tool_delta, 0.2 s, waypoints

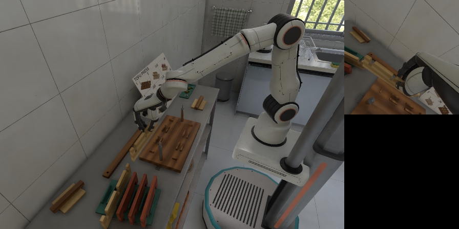R -118 632 690, 0 100 0, -95 0 31, 6, tips 22 52 176, 34 80 178, 8 78 178, -14 60 79, -31 59 72. Base. Camera 799, 0 63 78, 100 0 0

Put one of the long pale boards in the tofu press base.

R449487500500499503494t502531487i497484494m500484492r499501500l501500500
